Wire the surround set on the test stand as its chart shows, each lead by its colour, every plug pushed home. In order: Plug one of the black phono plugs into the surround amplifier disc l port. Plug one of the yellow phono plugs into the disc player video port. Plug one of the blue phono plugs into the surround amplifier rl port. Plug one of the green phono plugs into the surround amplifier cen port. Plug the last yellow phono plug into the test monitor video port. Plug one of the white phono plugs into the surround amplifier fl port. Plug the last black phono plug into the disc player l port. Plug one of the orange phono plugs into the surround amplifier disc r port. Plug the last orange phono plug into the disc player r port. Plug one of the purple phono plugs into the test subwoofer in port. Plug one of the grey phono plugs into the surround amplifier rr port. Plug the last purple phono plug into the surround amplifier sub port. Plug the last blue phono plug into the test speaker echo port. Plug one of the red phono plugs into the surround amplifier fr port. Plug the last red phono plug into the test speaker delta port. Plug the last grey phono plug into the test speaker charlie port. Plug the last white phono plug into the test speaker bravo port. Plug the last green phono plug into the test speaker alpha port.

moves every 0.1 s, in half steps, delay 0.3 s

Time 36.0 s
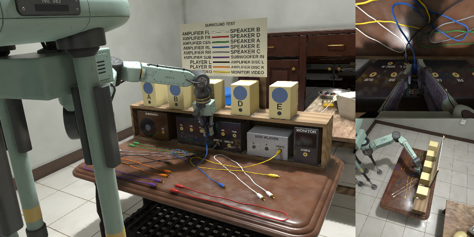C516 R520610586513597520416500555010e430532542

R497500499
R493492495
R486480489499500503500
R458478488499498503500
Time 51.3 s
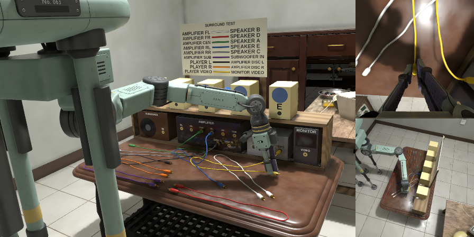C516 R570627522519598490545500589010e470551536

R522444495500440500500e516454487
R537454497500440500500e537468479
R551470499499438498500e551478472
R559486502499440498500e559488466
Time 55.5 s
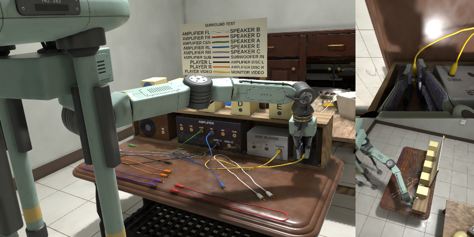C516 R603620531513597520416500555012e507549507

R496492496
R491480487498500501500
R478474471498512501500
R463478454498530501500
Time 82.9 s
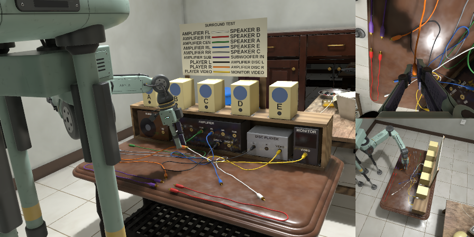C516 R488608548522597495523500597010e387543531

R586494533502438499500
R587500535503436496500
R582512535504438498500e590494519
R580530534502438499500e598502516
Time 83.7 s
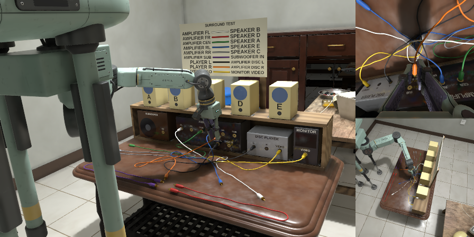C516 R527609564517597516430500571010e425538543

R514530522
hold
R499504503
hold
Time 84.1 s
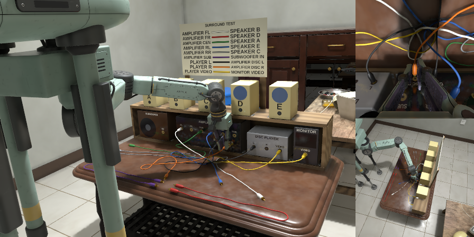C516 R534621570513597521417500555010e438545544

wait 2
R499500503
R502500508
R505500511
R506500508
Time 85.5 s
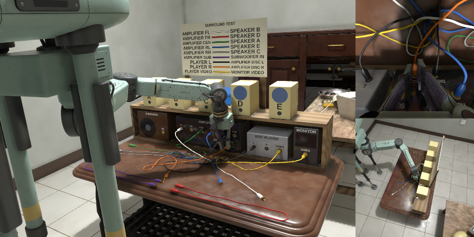C516 R536623574512597520417499555010e442547544

R507498514
R500500500500500500500
R500500500504500498500
hold
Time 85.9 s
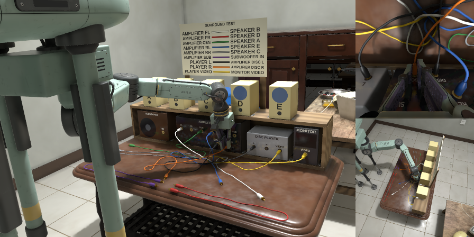C516 R537623575512597519416500555010e443547544

hold
hold
hold
R500498500500500500512
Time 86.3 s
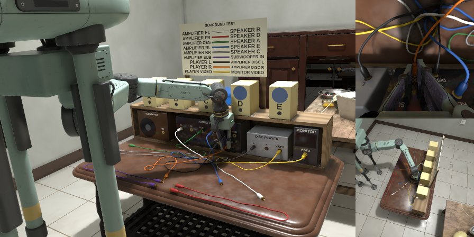C516 R537623575513597520416500555010e442548544

R500496500502500499500
hold
R498500501
hold
R498490496
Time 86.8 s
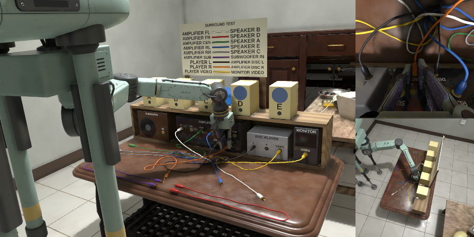C516 R537622575513597521416500555020e442547544

R494474492498500501500
R482452482498508501500
R469438471500518500500e455460500
R454446463500536500500e436462498
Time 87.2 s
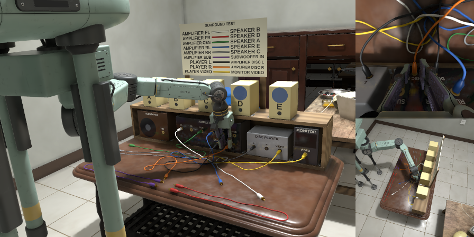C516 R537621574513597521416500555023e441547544

R442462460498554501500
R439478464498560501500
R437488464498564501500
R438494466498564501500e428502487
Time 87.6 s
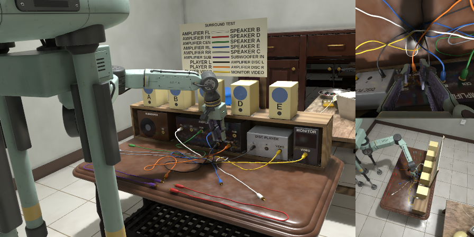C516 R529609568517597518429499570023e432540544

R436498467496564502500
R436498467499564503500
R438500466499566503500
R439500468498564501500e448510481
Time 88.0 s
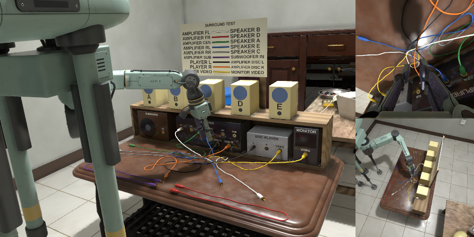C516 R515606560523597508469500595023e414540542

R440502470498564501500
R442502469499564503500
R441502467499564503500
R441502467498566501500e461510481
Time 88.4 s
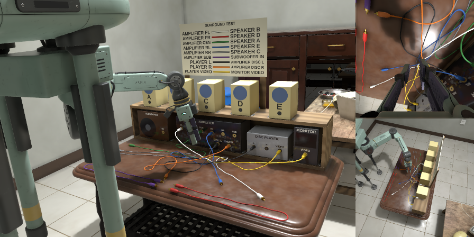C516 R501606553523597497517499598023e400543538

R444504468498564501500e466504481
R444508465501564502500e471508483
R445514467501562502500e470512486
R444522464501556502500e470512481
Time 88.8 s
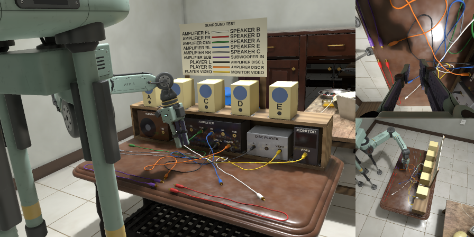C516 R490606547519597487557500582023e390546533

R443540462499548503500
R459544472498530501500
R480540488
R494526496500502500500
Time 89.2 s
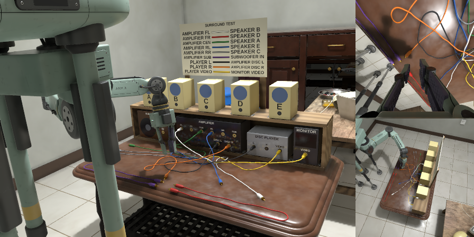C516 R476611538510598481590500544023e383548529

hold
hold
hold
hold
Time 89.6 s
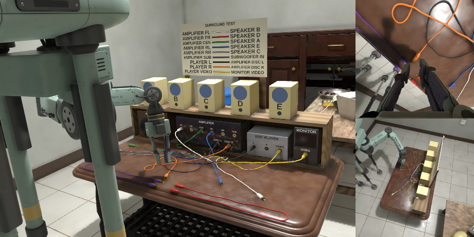C516 R471618535508598480594500535023e379553526

R503506501500516500500e511494508
R504512503500534500500
R506516504500542500500
R506516504500542500500
R504518504500540500500
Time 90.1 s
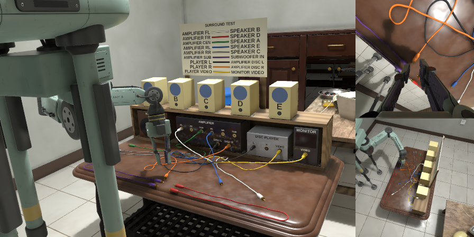C516 R472619536506598479596500527023e380552527

R504520503500540500500e525502514
R505520502501538502500e523496515
R505520502501534502500
R503522501500520500500
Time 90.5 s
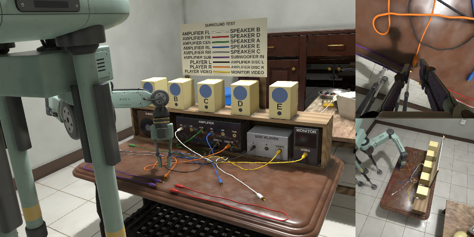C516 R473622536500598478600500499023e385554530

R500520500
R500524500
R500526500
R500518500
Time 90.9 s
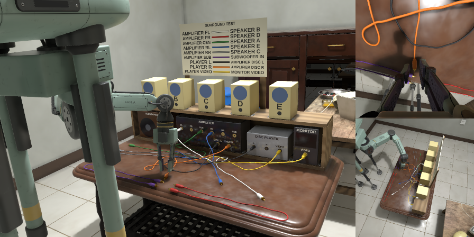C516 R474627537494598479597500476023e389555533

R500510500
hold
hold
R500502500500500500478
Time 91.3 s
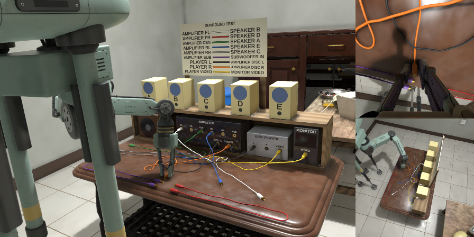C516 R474632537495597478597500476023e389558532

hold
hold
hold
hold
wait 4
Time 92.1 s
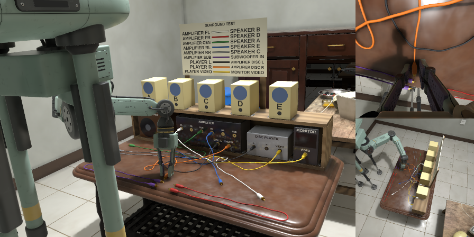C516 R474632537495598479597500476018e389558532

hold
R500492500
R500476500
R500452500500498500500
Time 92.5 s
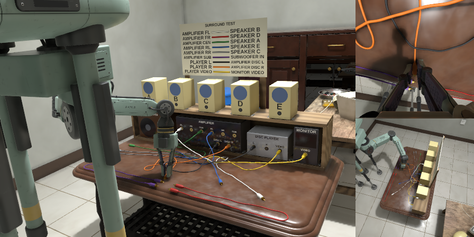C516 R474632537495598479597500476011e389558532

R503424501500494500500e498460501
R513408503500480500500e499448503
R525408505500462500500
R540426504498448501500
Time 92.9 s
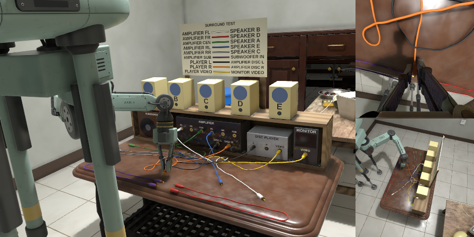C516 R474626537495598479597500477010e389556532

R555446506498438501500e527470513
R564466508497436499500e535478516
R569478508499436498500e535486516
R569486508499436498500e537484515
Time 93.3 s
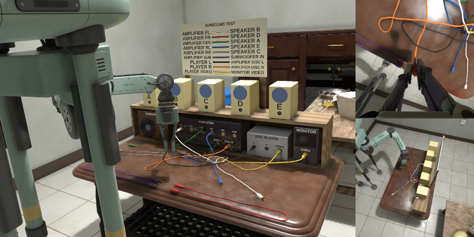C516 R479607538501598479600500503010e390546533

R572490506499436498500
R572494506500436500500
R574496505502434499500
R576498504501434497500e545482513
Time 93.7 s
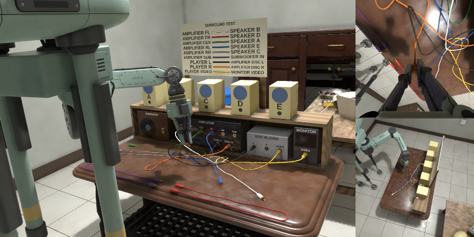C516 R496601539512597481584501555010e398541537

R575498502501436497500e551478512
R578496503499436498500e560478512
R578498503499436498500e564480510
R578500503502436499500e569478508
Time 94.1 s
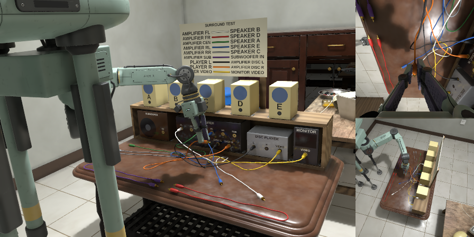C516 R512600540520597489548500588010e408538540

R579500501502436499500e574478505
R580500502502436499500e581480501
R578502503501438497500e586482497
R580508502501438497500e589488493
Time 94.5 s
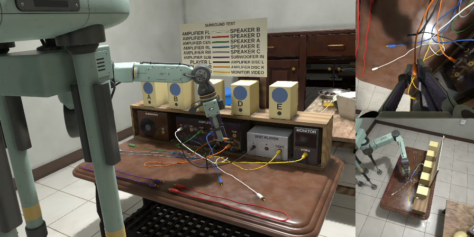C516 R527600541523597498507501600010e423534542

R581512504502436499500e593494489
R577522506502438499500e597502484
R577532506501438497500e597512480
R570550510502446499500e592528478
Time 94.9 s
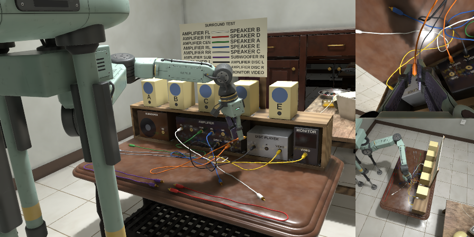C516 R547601541521597511455500589010e442530542

R560572517502458499500e581544479
R546572524502474499500e554546484
R530552528502488499500e535538489
R515528521e515520495
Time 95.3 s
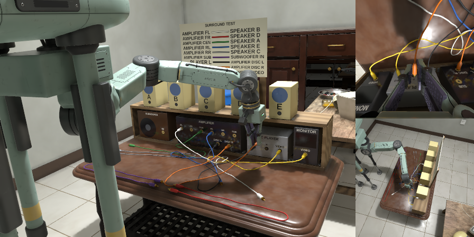C516 R564610543515597519422500562010e464533538

R505512511
hold
hold
hold
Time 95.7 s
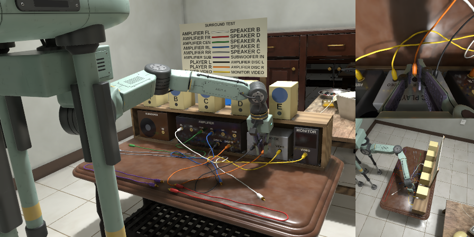C516 R570620548513597521416500555010e473541535

hold
R500500504
R502500508
R505500509
R506500508
R506500508
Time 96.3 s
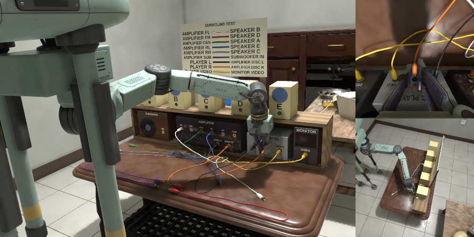C516 R570620548513597521417500555010e473541535

R506498508
R507498510
R508498512
R509498513501500497500
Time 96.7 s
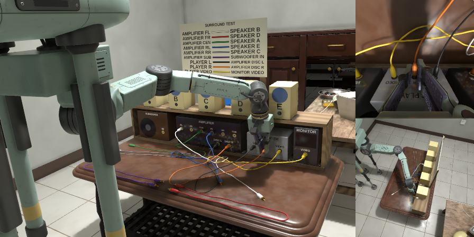C516 R571620550513597521417500555010e474542534

R509498513
R509498513
R508498512
R508498512
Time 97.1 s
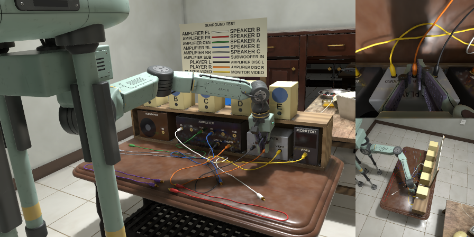C516 R571620551512597520416500555010e475543534

R509498513
R500500500
hold
hold
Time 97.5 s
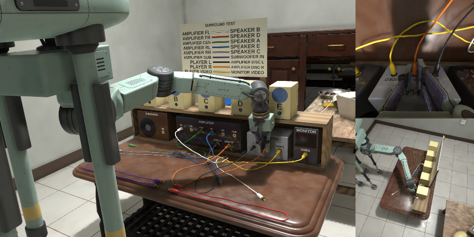C516 R572620552513597520416500555011e475543534

hold
R500500500498500501500
hold
R499500498500500500512
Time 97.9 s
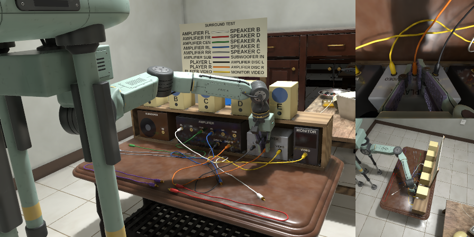C516 R572620552514597521416500555011e475543534

hold
R500498500
hold
R500500500
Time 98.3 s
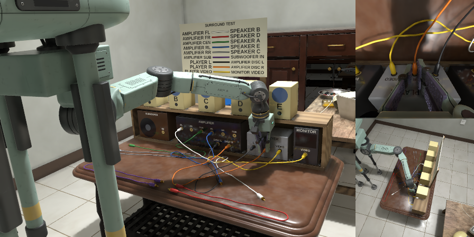C516 R572620552515597521417501555013e475543534

hold
R497494499
R496482496
R485468488
R461460472500502500500
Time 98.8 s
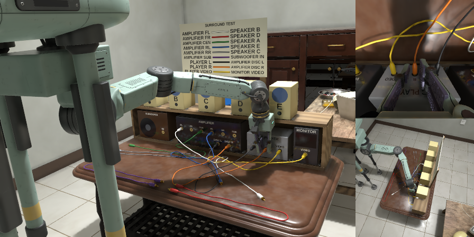C516 R572620552514597521416500555023e475543534

R435462464500510500500e431456524
R412472459498524501500
R401484463498536501500
R396492467499546503500e386480522
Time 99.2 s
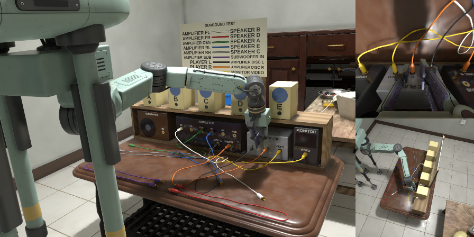C516 R568614549514597521417501555023e470539536

R395494470497550504500e388484514
R396496472497552504500e387492508
R397496474496552502500e388496500
R395498474499552503500e389498493
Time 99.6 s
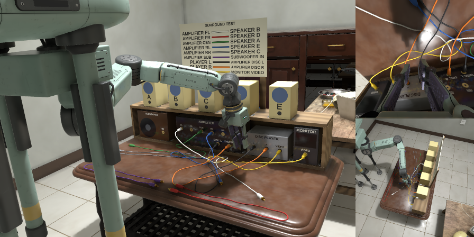C516 R545609540520597516437500577023e448532542

R395498474499552503500e385500486
R397498474497552504500e393506480
R397498474497552504500e394506473
R400500474499552503500e398508466
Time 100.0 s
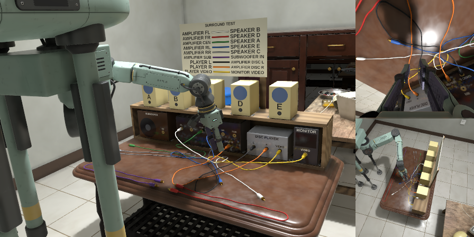C516 R522608534523597508470499595023e423530542

R397502474499554503500e399510459
R398500475499552503500e407508453
R397502474499552503500e406510447
R400508474498552501500e412514441
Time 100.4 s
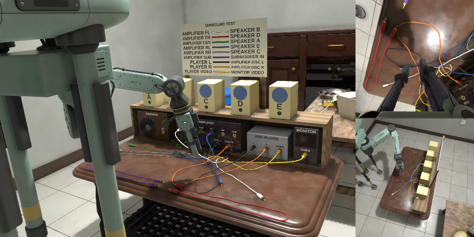C516 R502607529523597500504499600023e399531536

R402518474498548501500e419516438
R406530474499534503500
R419538476499522503500
R453540486
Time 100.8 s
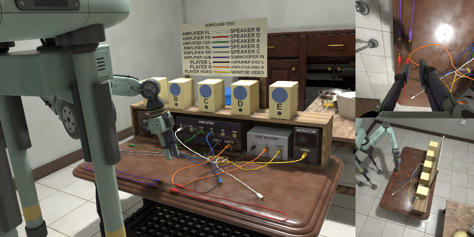C516 R477608523520597490546499589023e378534524

R479532493
R492518497
hold
hold
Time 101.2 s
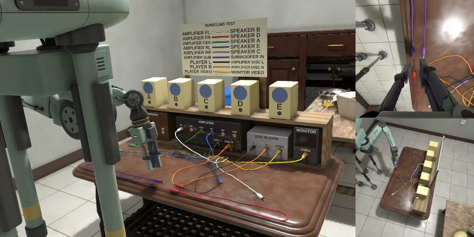C516 R463616519518598487558500581023e365538512

hold
hold
R493516504500496500500
R486534507500492500500
R484546508500492500500
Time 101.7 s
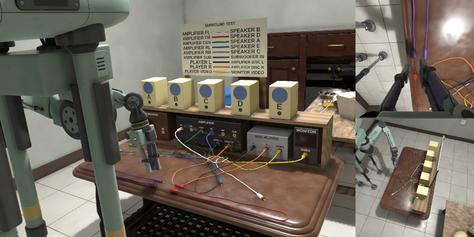C516 R462618519517598487558500581023e364539512

R489548505500494500500
R495542503
R498530501502498499500
R500518500
